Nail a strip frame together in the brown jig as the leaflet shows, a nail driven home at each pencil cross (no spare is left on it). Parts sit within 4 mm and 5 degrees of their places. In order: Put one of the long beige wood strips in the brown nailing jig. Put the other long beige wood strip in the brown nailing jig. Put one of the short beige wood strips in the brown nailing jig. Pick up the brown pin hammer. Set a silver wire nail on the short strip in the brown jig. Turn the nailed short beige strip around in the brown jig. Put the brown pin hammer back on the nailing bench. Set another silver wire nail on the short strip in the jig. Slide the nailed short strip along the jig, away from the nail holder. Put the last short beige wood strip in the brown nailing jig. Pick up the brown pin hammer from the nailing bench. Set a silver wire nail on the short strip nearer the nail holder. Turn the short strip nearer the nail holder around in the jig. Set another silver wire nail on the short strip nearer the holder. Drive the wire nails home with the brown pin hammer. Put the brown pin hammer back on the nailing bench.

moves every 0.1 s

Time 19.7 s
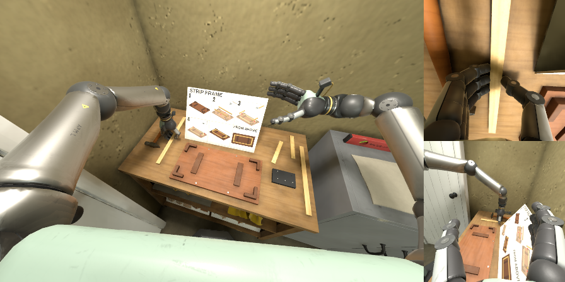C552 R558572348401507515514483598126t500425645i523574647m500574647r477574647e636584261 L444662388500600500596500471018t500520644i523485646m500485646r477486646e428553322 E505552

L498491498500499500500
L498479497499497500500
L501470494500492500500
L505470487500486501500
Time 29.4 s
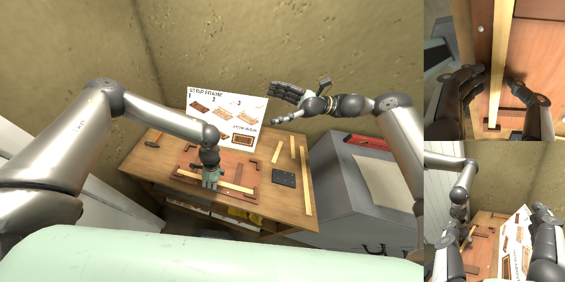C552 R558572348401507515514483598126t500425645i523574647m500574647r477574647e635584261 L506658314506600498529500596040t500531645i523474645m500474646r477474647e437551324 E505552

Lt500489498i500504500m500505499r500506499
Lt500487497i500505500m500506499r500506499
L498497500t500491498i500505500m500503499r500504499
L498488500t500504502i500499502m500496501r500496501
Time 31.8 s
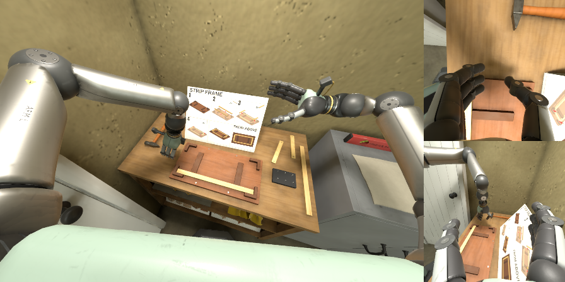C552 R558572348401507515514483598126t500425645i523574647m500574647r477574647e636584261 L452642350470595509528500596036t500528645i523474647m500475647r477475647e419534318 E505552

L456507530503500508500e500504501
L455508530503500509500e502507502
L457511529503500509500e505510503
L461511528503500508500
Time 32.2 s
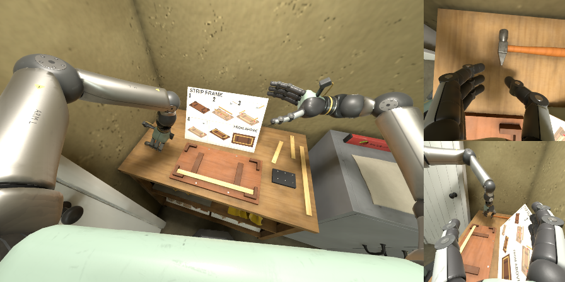C552 R558572348401507515514483598126t500425645i523574647m500574647r477574647e636584261 L433647364458590512528500596036t500528645i523474647m500475647r477475647e419537319 E505552

L470510521502500506500
L479508514502500505500
L489504507
hold
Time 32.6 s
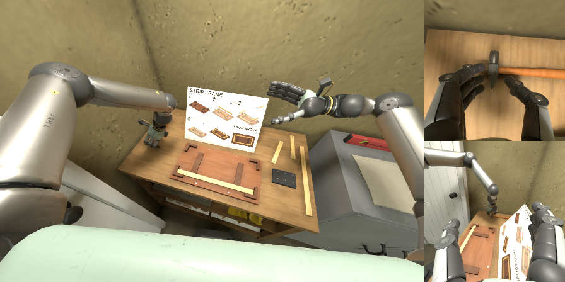C552 R558572348401507515514483598126t500425645i523574647m500574647r477574647e636584260 L424650371452587514528500596036t500528645i523474647m500475647r477475647e420541319 E505552

hold
hold
L500499499
hold
hold
L500499499
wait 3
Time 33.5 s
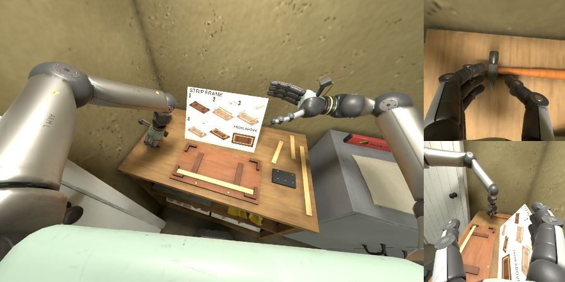C552 R558572348401507515514483598126t500425645i523574647m500574647r477574647e636584260 L424650371452586514528500596036t500528645i523474647m500475647r477475647e420541319 E505552

Lt500502501i500497501m500497501r500495501
Lt500513504i500486503m500486503r500483503
Lt500528504i500474503m500474503r500453499
Lt500542500i500460500m500460500r500440490
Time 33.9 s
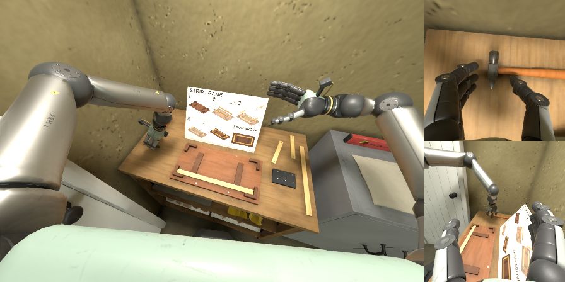C552 R558572348401507515514483598126t500425645i523574647m500574647r477574647e636584260 L424650371452586514528500596068t500543649i523457650m500457650r477446650e420541319 E505552

Lt500536498i500463497m500463497r500446484
Lr500468485
Lt500512497
Lt500508497r500489492
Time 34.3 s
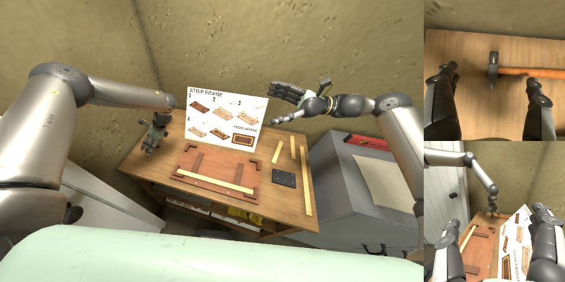C552 R558572348401507515514483598126t500425645i523574647m500574647r477574647e636584260 L424650371452586514528500596126t500572647i523427647m500427647r477404634e420541319 E505552

hold
R501499498t500503500i500497500m500497500r500497500 Lt500499499i500503500m500503500
R504499496t500507500i500493500m500493500r500493500 Lt500494500i500507500m500507500
R508499495t500510500i500490500m500490500r500490500 Lt500490500i500510500m500510500
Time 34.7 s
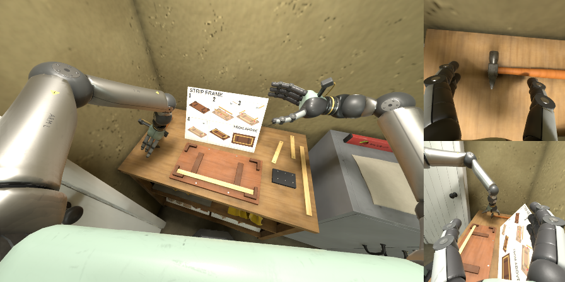C552 R560572347401507515514483598121t500429645i523569647m500569647r477569647e636584260 L424650371452587514528500596122t500571646i523431647m500431647r477398629e420541319 E505552

R511499494t500511500i500490500m500490500r500490500 Lt500490499i500510499m500510499
R510499495t500509499i500490499m500490499r500490499 Lt500491499i500510499m500510499
Rt500507500i500489500m500489500r500489500 Lt500493499i500510499m500511499
R500499498t500506500i500489500m500489500r500489500 Lt500494500i500511500m500511500
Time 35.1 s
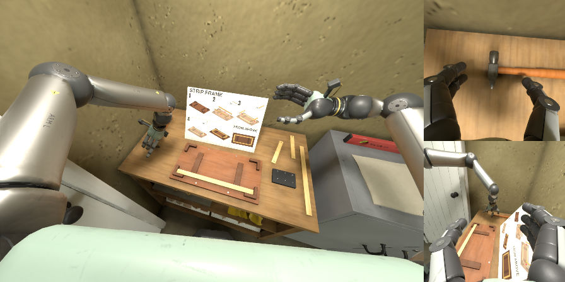C552 R563572346401507515514483598098t500439645i523556647m500556647r477556647e638582258 L424650371452586514528500596099t500561645i523444646m500444646r477398629e420541320 E505552

Rt500506500i500489500m500489500r500489500 Lt500494500i500511500m500511500
Rt500507500i500489500m500489500r500489500 Lt500493500i500512501m500511501
Rt500508500i500489500m500489500r500489500 Lt500492499i500512500m500512500
Rt500509499i500488500m500488500r500488500 Lt500491500i500512500m500512500
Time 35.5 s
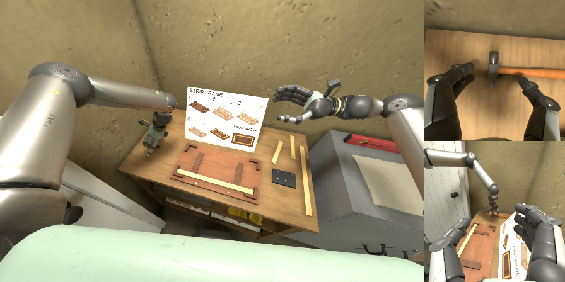C552 R563572346401507515514483598078t500446646i523543647m500543647r477543647e638582258 L424650371452586514528500596079t500553645i523458647m500458647r477398629e420541319 E505552

R498498497t500509499i500488500m500488500r500488500 Lt500491500i500512500m500512500
Rt500510500i500488500m500488500r500488500 Lt500490500i500505500m500505500
Rt500510500i500488500m500488500r500488500 Lt500490500i500505500m500505500
R499499498t500510500i500489500m500489500r500489500 Lt500490500i500504500m500504500
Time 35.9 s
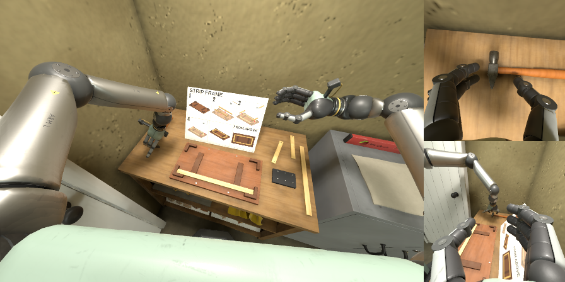C552 R563572346401507515514483598054t500457645i523529647m500529647r477529647e638583258 L424650371452586514528500596060t500543645i523466647m500466647r477398629e420541320 E505552

Rt500510500i500495500m500495500r500495500 Lt500490500
Rt500511500i500496500m500496500r500496500 Lt500498500i500501500m500501500
Rt500512500 Lt500496499i500505499m500505499r500501501
Rt500505500i500499500m500499500r500499500 Lt500498500i500501500m500501500r500500499
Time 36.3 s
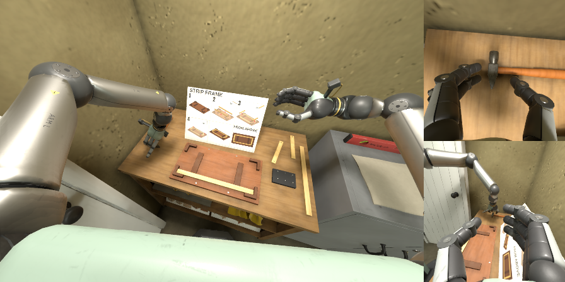C552 R563572345401507515514483598038t500468645i523524647m500524647r477524647e638583257 L424650371452586514528500596051t500538645i523470646m500470646r477398629e420541320 E505552

R498501499501500499500t500505499i500496499m500496499r500496499 Lt500495500r500500499
R495504500502500497500t500502500i500499500m500499500r500499500 Lt500497500i500501500m500501500r500500499
R493508500503499495500t500505500 Lt500492499i500505499m500505499r500502502
R491512500503499494500t500505499i500499500m500499500r500499500 Lt500498500i500499500m500499500r500499500
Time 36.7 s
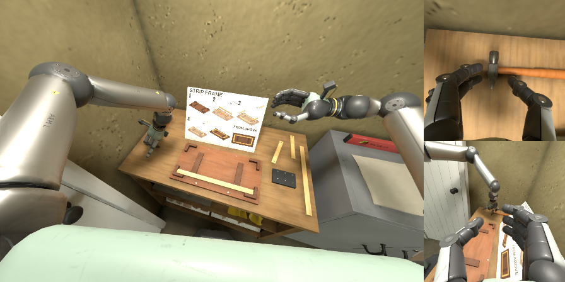C552 R561575346402511514512479597033t500472645i523523647m500523647r477523647e638582258 L424650371452586514528500596043t500533645i523472646m500472646r477399630e420541320 E505552

R491516501505499491500t500510498i500496499m500496499r500496499e501491508
R490521501506498489500t500502500i500501500m500501500r500501500e501489509
R490524500508497487500e501488510
R491528499509496486500e501487510
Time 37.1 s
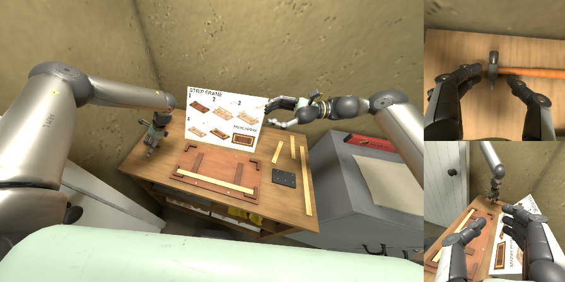C552 R557585347404526513504468595029t500476645i523522646m500522646r477522646e638578261 L424650371452586514528500596046t500533645i523469647m500469646r477397629e420541319 E505552

R494531499509496484500e501485510
R497535498510495482500e500485510
R501538497511494480500e500485511
R506540496511493479500e501483509
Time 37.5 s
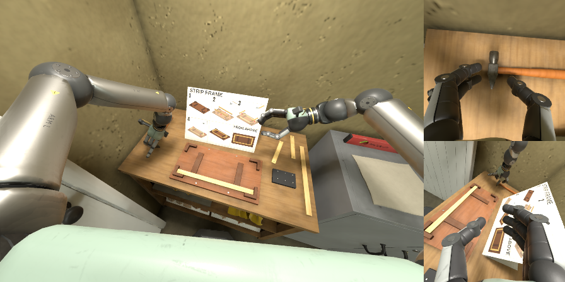C552 R557602346413549511486455588030t500475645i523523647m500523647r477523647e639572264 L424650371452586514528500596046t500533645i523469647m500469646r477397629e420541319 E505552

R512540494511491479500e501482509
R518541492511490478500e501482508
R524541491510489477500e501481506
R530539489510488477500e502480505
